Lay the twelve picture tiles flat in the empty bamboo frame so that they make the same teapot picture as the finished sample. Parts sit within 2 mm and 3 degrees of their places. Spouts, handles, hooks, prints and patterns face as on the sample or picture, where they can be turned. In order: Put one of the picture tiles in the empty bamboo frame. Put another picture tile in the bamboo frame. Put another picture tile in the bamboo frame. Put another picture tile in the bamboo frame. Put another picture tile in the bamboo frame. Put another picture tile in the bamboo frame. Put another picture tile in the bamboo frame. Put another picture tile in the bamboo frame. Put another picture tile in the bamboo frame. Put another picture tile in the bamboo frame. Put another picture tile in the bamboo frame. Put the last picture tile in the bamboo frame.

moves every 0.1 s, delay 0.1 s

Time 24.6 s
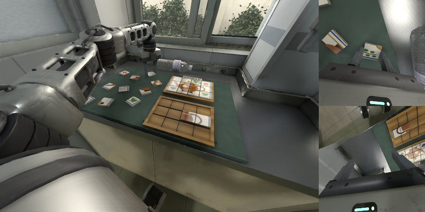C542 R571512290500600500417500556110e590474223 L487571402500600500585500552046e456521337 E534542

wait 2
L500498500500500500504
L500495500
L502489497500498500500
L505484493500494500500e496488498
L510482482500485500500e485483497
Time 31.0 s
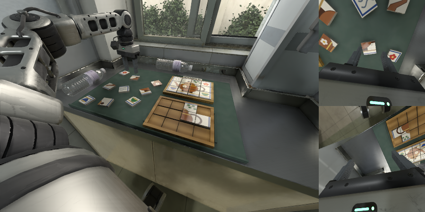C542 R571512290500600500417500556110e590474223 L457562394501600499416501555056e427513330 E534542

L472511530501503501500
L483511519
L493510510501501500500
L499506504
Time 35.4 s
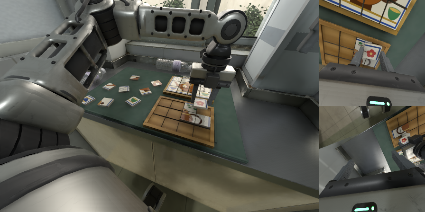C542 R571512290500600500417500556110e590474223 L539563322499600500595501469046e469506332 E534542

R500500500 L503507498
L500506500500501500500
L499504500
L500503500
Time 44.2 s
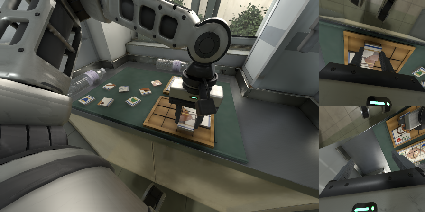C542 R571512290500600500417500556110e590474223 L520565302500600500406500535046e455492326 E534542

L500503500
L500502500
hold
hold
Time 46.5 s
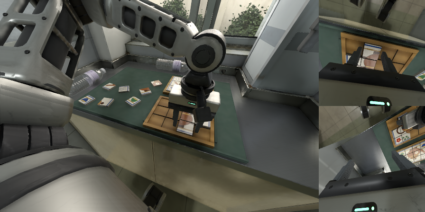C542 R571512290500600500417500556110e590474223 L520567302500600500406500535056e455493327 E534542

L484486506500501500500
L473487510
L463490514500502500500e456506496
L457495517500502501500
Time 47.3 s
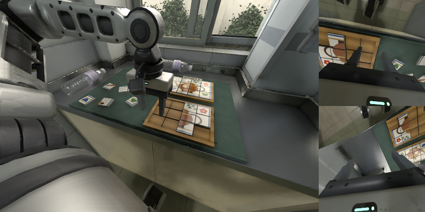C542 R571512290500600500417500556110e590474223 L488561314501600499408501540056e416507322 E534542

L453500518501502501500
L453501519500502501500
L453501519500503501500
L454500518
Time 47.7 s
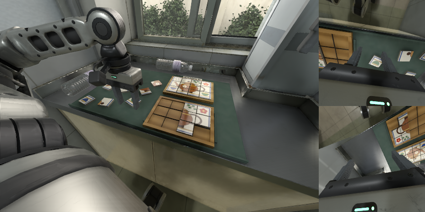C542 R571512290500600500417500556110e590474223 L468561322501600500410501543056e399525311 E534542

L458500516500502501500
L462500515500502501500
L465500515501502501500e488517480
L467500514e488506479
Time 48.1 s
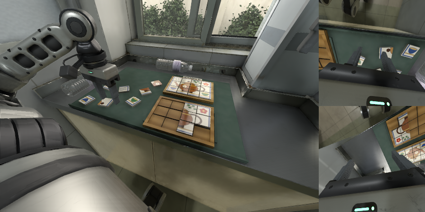C542 R571512290500600500417500556110e590474223 L451561329501600500411501546056e391538301 E534542

L469500512500501501500e489500480
L469500512500501501500e490500481
L463503515500502501500e489499477
L459506516e490495476
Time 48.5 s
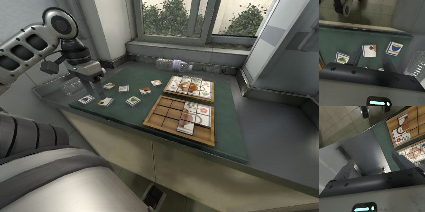C542 R571512290500600500417500556110e590474223 L436562334500600499412501548056e386538292 E534542

L462510515501502500500e492493478
L471512512e493493481
L483511507500501501500e496493489
L492509503e497495493
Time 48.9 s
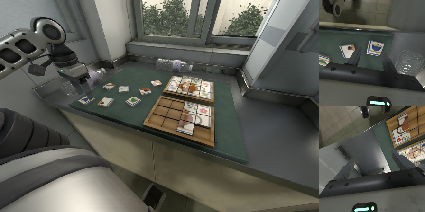C542 R571512290500600500417500556110e590474223 L423566339500600500413500550056e384535284 E534542

L497506501e498495495
L499503500e499496497
hold
hold
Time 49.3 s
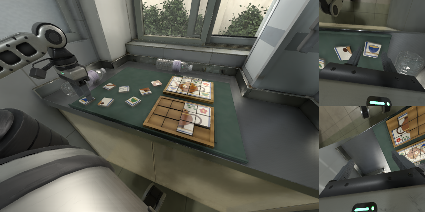C542 R571512290500600500417500556110e590474223 L422568340500600500413500550056e383533283 E534542

hold
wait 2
L501505500
L501510499
L500508499e498495495
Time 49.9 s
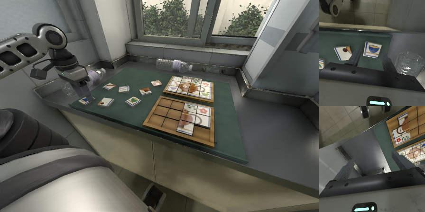C542 R571512290500600500417500556110e590474223 L422570340500600500413500550056e383533282 E534542

L500503500500500500486e498492497
hold
hold
L499500500500500500493
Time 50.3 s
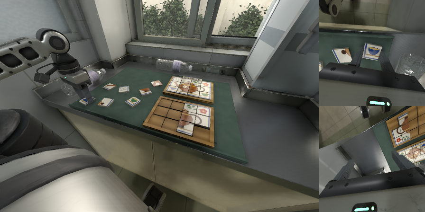C542 R571513290500600500417500556110e590474223 L422571339500600500413500550046e383532281 E534542

hold
L500498500500500500504
L501495500
Re500501500 L503490499500503500500e500496501
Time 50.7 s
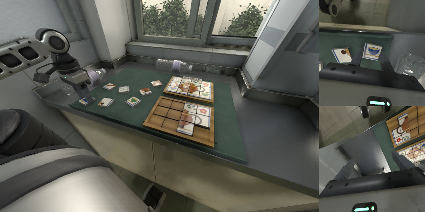C542 R571513290500600500417500556110e590474222 L422571339500600500413500550046e383531281 E534542

L506485497500507500500e501492502
L515482494500518500500e502488505
L526482490500529500500e504486510
L536488487500540500500e505491515
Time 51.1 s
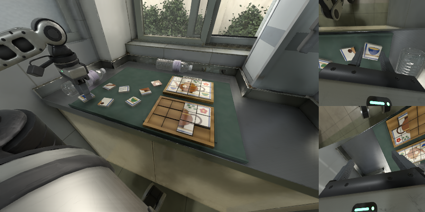C542 R571512290500600500417500556110e590474223 L427564338500600500425500566046e384526284 E534542

L542494484500548499500e507501521
L544498483499550499500
L545499483500551500500
L545500483500551500500
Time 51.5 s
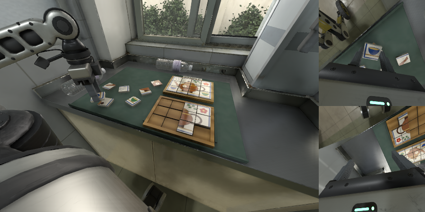C542 R571512290500600500417500556110e590474223 L446561331500600500488500599046e388527296 E534542

L545500483499551500500
L545500483499551499500
L545500483500551499500
Re501500500 L545500482500551500500e539503541
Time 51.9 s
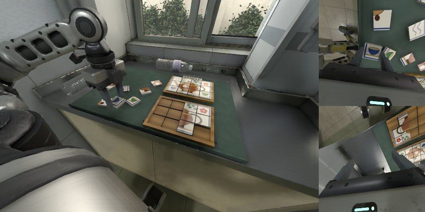C542 R571512290500600500417500556110e590474223 L466561323500600500562500578046e401530314 E534542

L545500483500551500500e544501539
L544500483500551499500e548502534
Re501501500 L543501483499549499500e548497529
L538502486500543500500e542494522
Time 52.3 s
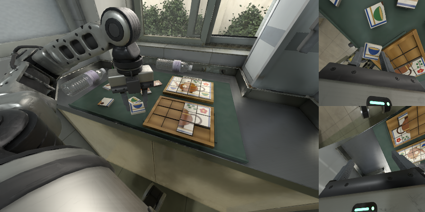C542 R571512290500600500417500556110e590475223 L485561315500600500599500511046e422530330 E534542

L530503489500535500500e532492514
L519506493500522499500e518493506
Re498500500 L509507496500510499500e507500503
L503507499
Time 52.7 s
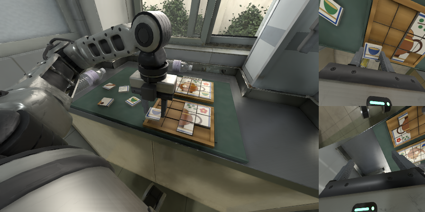C542 R571512290500600500417500556110e590474223 L497563311500600500594500467046e431527334 E534542

L501507500500501500500
L500505500
L499502500
hold
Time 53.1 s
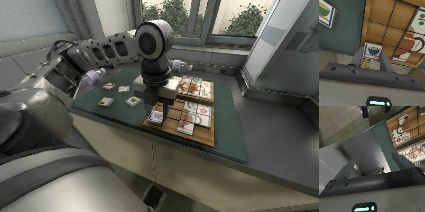C542 R571512290500600500417500556110e590474223 L497566311500600500594500465046e431529334 E534542

L500500500
hold
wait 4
L500503501
L500506501
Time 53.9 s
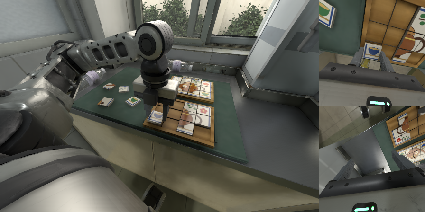C542 R571512290500600500417500556110e590474223 L497566311500600500594500465046e431529334 E534542

L500507500
L500505500
L500503500
L500502500500500500510
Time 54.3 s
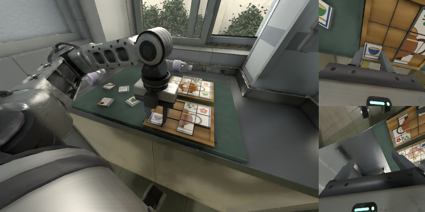C542 R571512290500600500417500556110e590474223 L497569311500600500594500465046e431531334 E534542

hold
hold
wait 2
L500498500
L499496500
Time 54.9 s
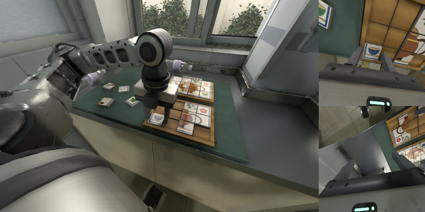C542 R571512290500600500417500556110e590474223 L497569311500600500594500465056e431531334 E534542

L498492501
L494487503
L485485508500499500500
L475487512500498500500
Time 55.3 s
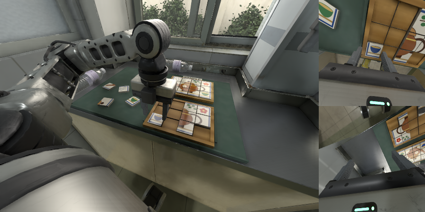C542 R571512290500600500417500556110e590474223 L494564313500600500594500466056e427529333 E534542

L466491516500497500500
L459495519500497500500
L457498520500497500500
L456499520500496500500
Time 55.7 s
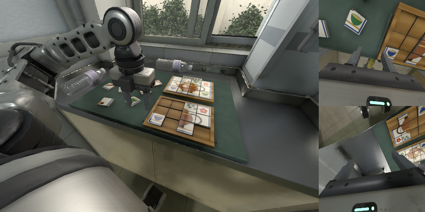C542 R571512290500600500417500556110e590474223 L477561321501600500595500470056e408529321 E534542

L456500521500496501500
L457501521500497501500
L457503521500497500500
L458505520500497500500
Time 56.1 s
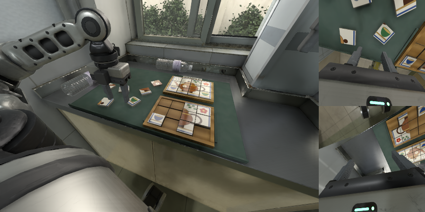C542 R571512290500600500417500556110e590474223 L457562330501600500597499475056e393529305 E534542

L464509517500497501500
L472512514501498501500e488502480
L481512509
L491509504500499500500
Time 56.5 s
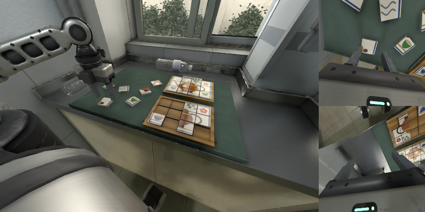C542 R571512290500600500417500556110e590474223 L444566336500600500598500478056e388529295 E534542

L497506501500499500500
L500504501
hold
hold
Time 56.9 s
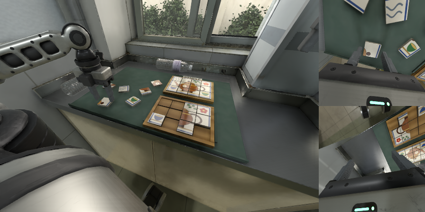C542 R571512290500600500417500556110e590474223 L444568336500600500598500479056e387529294 E534542

L500500500
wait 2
L499505500
L499510500
L499508500
L500503501500500500486
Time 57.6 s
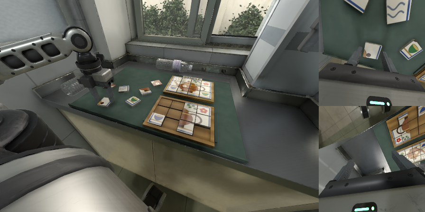C542 R571512290500600500417500556110e590474223 L443571336500600500598500479056e387529293 E534542

hold
hold
L500500500500500500493
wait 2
L500500500500500500504
L500498500
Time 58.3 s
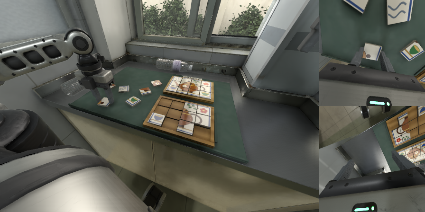C542 R571512290500600500417500556110e590474223 L443571337500600500598500479046e387529294 E534542

L501495500
L503489499500498500500
L508484499500495500500
L521482498500489500500
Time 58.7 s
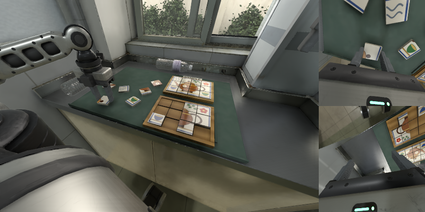C542 R571512290500600500417500556110e590474223 L445567336500600500598500483046e388529296 E534542

L535483497500481500500
L548488496500474500500
L556493495500469500500
L559497495500466500500e544501546
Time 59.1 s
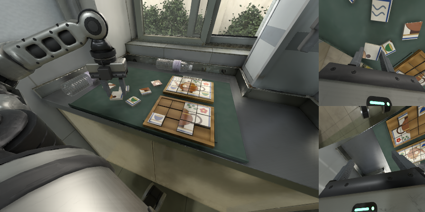C542 R571512290500600500417500556110e590474223 L465561335499600500598501519046e400530314 E534542

L560499495500466499500e549499542
L561500494500466499500e553497537
L561501494500465499500e556497532
L560500495500466499500e555489524
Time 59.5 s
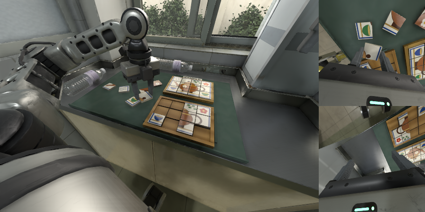C542 R571513290500600500417500556110e590474223 L492561332500600500575500566046e424529331 E534542

Re499501500 L558501495500467500500e553486518
L550501495501471500500e548489512
L540504496501477499500
L525507498500485499500
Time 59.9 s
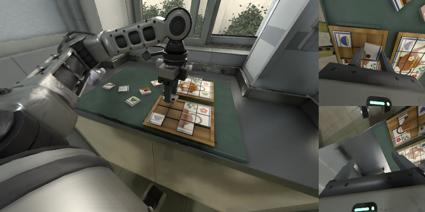C542 R571512290500600500417500556110e589474223 L514561330499600501541500591046e445524337 E534542

L513507499500493499500
L504507500500497499500
L501507500
L500505500
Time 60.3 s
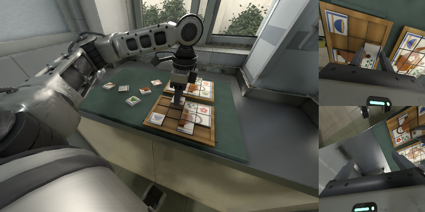C542 R571512290500600500417500556110e589474223 L517565330500600501534499594046e447525337 E534542

hold
L499501500
hold
hold
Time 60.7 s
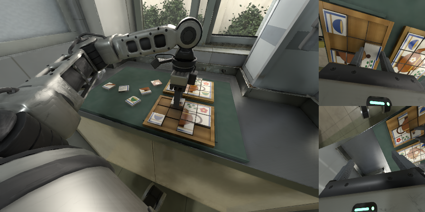C542 R571512290500600500417500556110e589474223 L517565330500600501534499594046e447526337 E534542

L500499500
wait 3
L500503500500501500500
L500506500
L500507500
L500505500
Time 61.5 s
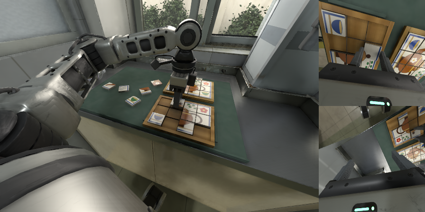C542 R571512290500600500417500556110e589474223 L517567330500600501535499594046e447526337 E534542

L500503500
L500502500500500500510
hold
hold
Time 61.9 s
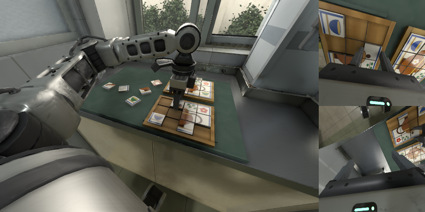C542 R571512290500600500417500556110e589474223 L517568330500600500535499594056e447527337 E534542

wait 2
L500498500
L500496501
L498492502500499500500
L494488504500496500500
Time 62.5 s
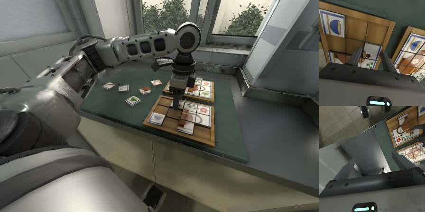C542 R571512290500600500417500556110e589474223 L517567330500600500535500594056e446526337 E534542

L485486512500490500500
L475486519500484500500
L465490526500478500500
L459496531500474501500
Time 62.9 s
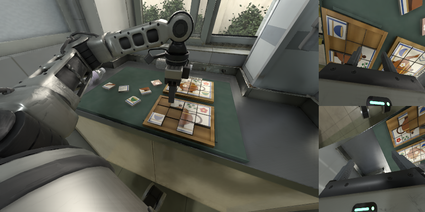C542 R571512290500600500417500556110e589474223 L509561337500600501517499599056e437525335 E534542

L457501533500473500500e462501488
L458505533500473500500
L463509528500476500500
L470512522500481500500
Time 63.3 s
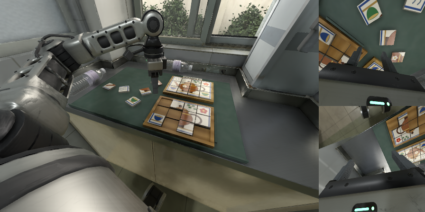C542 R571512290500600500417500556110e590474223 L490563351500600500476500597056e422527330 E534542

L481512514500488500500
L491510507500495501500
L498507503500498501500
L500504501
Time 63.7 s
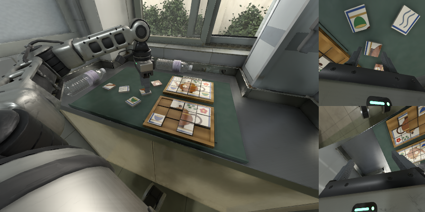C542 R571512290500600500417500556110e590474222 L483568356500600500461500592056e419529328 E534542

hold
hold
hold
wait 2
L499505499500501500500
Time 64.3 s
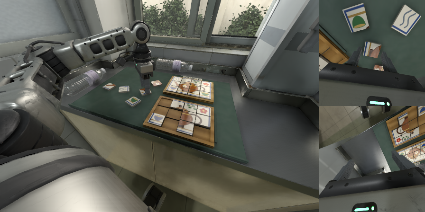C542 R571512290500600500417500556110e590474223 L483568356500600500461500592056e418529328 E534542

L498510499
L498508499
L500503500
hold
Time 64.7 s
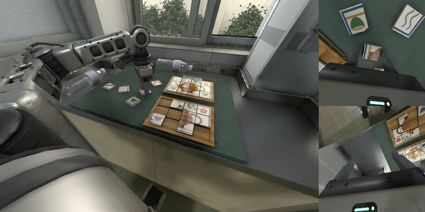C542 R571512290500600500417500556110e590474223 L482571356500600500462500592056e418530328 E534542

hold
L500500500500500500486
hold
hold
L500500500500500500493
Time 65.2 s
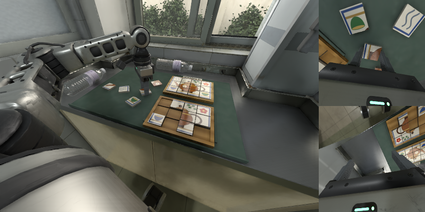C542 R571512290500600500417500556110e590474223 L483571356500600500462500592046e418530328 E534542

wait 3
L500498500
L500495500
L501489498500501500500
L503483494500503500500
L507481486500506500500
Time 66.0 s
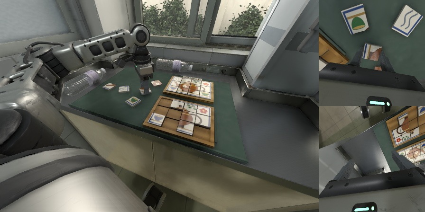C542 R571512290500600500417500556110e590474222 L483568355500600500463500593046e418529328 E534542

L512482477500510500500
L517487468500514500500
L520493463500516500500e510495505
L521497460500517500500e513495506
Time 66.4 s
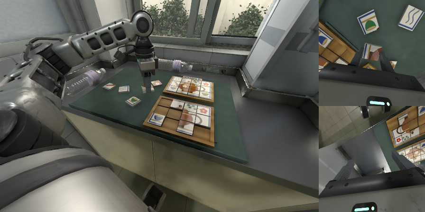C542 R571512290500600500417500556110e590474223 L489561344500600500479499598046e422527330 E534542

L521499459499518500500e515496507
L521500460499518500500e519496508
L522500460499517500500e523496509
L522500460500517500500e527495509
